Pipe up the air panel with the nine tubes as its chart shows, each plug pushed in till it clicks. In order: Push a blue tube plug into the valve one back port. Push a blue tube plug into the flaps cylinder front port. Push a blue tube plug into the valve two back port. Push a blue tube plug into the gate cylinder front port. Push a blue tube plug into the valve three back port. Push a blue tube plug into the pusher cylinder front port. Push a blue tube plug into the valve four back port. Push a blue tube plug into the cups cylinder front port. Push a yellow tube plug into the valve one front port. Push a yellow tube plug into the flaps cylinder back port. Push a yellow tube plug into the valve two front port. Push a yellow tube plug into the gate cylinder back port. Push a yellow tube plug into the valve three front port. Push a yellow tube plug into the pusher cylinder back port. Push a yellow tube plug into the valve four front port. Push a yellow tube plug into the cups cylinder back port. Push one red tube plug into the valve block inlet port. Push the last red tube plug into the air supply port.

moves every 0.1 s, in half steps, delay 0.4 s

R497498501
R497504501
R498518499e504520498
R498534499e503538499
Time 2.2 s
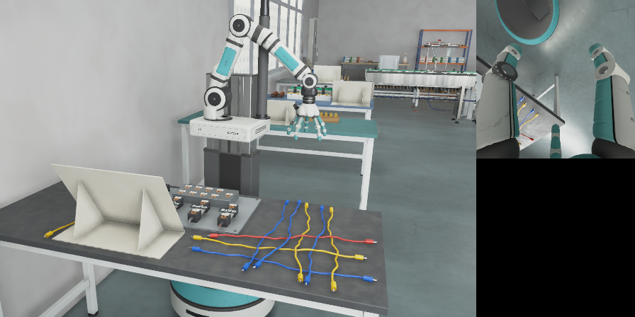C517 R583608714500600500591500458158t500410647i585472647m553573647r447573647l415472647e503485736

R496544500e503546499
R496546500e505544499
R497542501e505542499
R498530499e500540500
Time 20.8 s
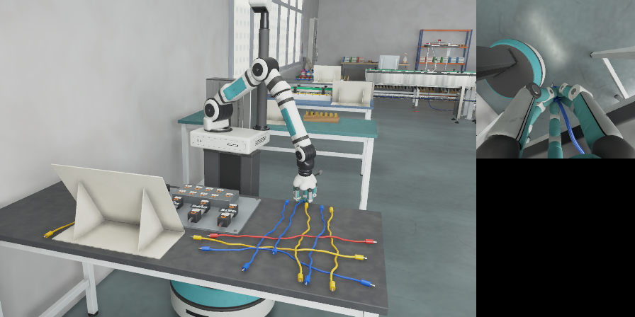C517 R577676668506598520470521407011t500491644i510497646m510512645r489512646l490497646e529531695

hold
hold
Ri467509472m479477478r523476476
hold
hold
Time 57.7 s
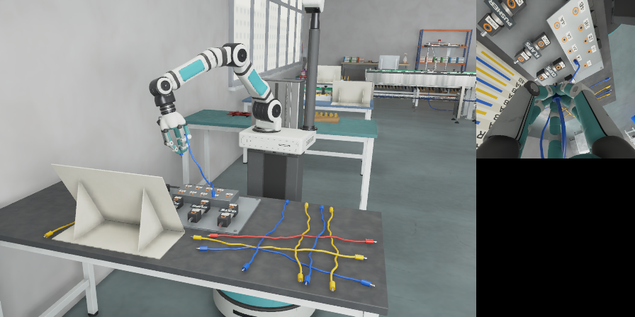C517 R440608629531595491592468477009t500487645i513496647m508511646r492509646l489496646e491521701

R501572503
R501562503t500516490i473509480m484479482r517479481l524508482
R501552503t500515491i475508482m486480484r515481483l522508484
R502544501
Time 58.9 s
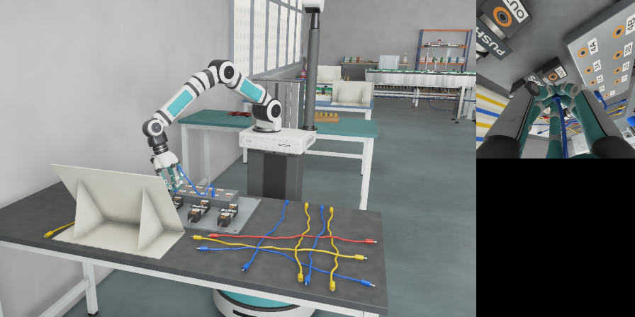C517 R437644629531595491592467479009t500487645i513496647m508511646r492509646l489496646e483534694

R502498501
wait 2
R500514504
R501528505
R500528504
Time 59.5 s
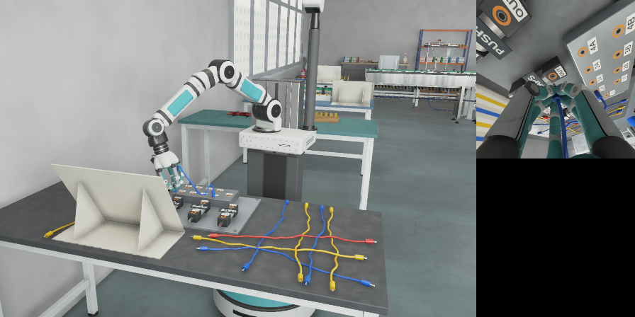C517 R437644629531595491592468479009t500487645i513496647m508511646r492509646l489496646e483534694

R501520503499500502500
R501518503
R502516501
Rt500517488i472509479m484478481r517478480l525509480
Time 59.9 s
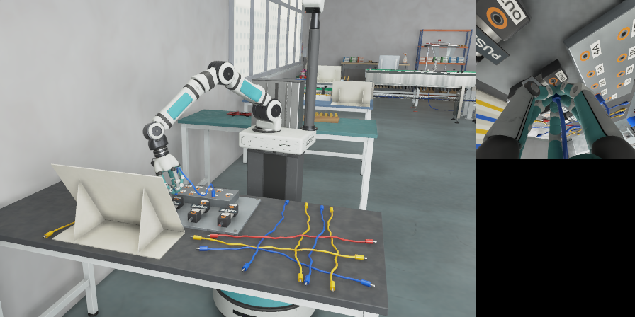C517 R437649630531595491592467479009t500487645i513496647m508511646r492509646l489496646e482536694

Rt500519487i469510476m482475478r519476477l528509477
Rt500521485i467511473m481473475r521474474l530510474
Rt500521485i467511472
R501506503
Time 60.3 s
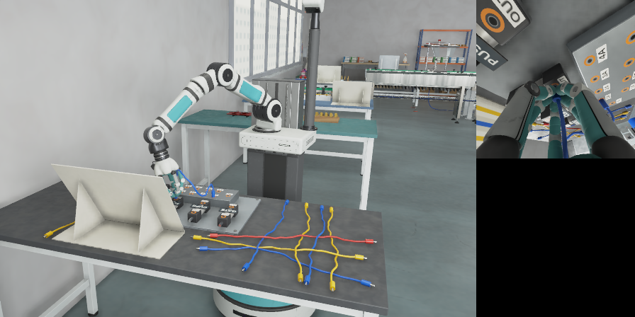C517 R437651630531595491592468479009t500488645i513496647m508511646r492509646l489496646e481537693

R501512503
R503518502
R503522502
R503526502
hold
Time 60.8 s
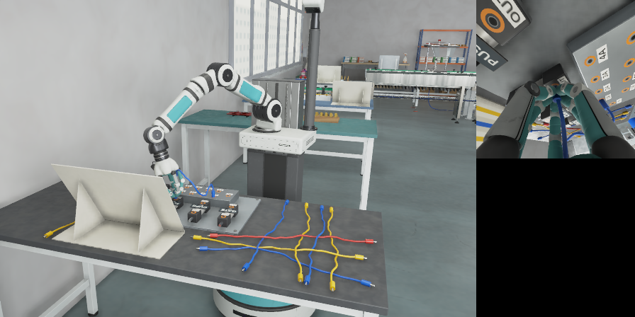C517 R437652630531595491592468479009t500489645i513497646m508511646r492509646l490497645e481537693

hold
hold
R501518503
R501514503
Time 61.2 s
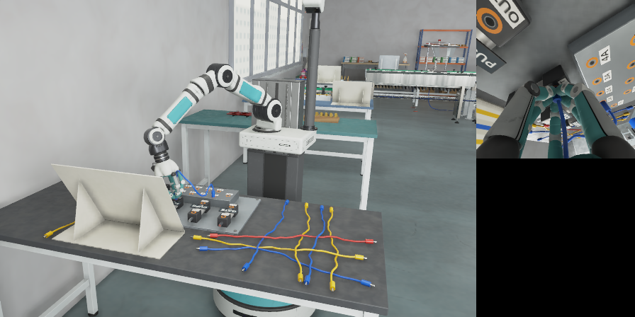C517 R437653630531595491592468479009t500489644i513497646m508511646r492509646l490497645e481538693

R501506503
R502500501
R502496501
R501494503
R501494503
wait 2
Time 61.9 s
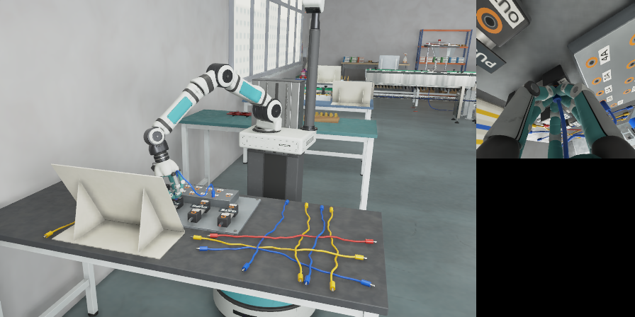C517 R437653630531595491592468479009t500489644i513497646m508511646r492509646l490497645e481538693

R502496501t500518488i470509476m483476478r519476477l527509478
R501500498t500506495i485504489m491488490r510489489l512504490
Rt500492501i503498498m502503499r498505499l494498499
Rt500488502i510496500m506509501r494511501l487496501
Rt500487502i511496500m507510501r493512501l486496502
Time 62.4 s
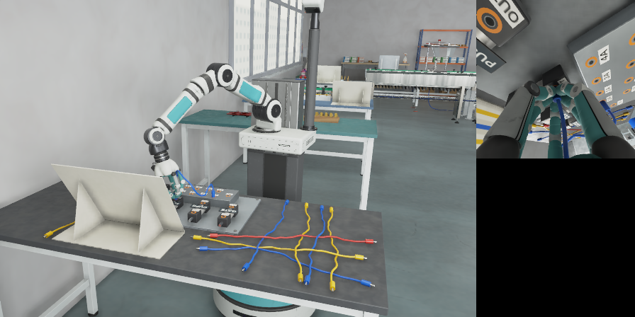C517 R437653630531595491592468479009t500488645i513496646m508511646r492509646l490496645e481537693

Rt500492502i510497502m506508502r494509502l490497503
R502496504t500497501i504499501m502503501r498503501l496499501
R502490504
R502480501501498503500t500501500i499500500m499499500l501500500
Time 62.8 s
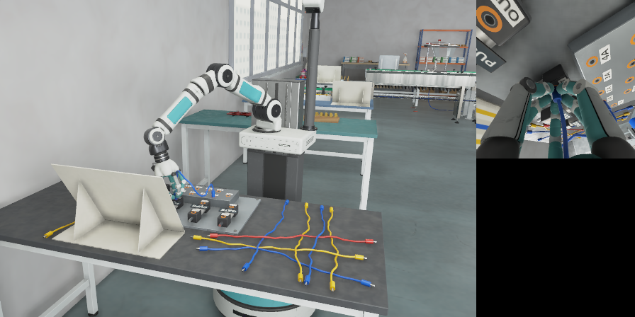C517 R437653629531595491592468479027t500478646i520493646m512518646r488517646l480493646e481538693

R502472501502494508500
R502470501502488517500
R504474500503482527500
R504478500504474533500
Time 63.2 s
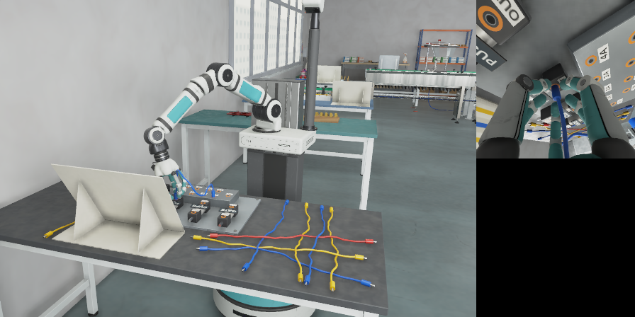C517 R437652630531595491593468479035t500475647i524492647m515521647r485520647l476492647e481537693

R504482500504468533500
R503486499502466532500
R500486500502468532500
R491484499500476532500
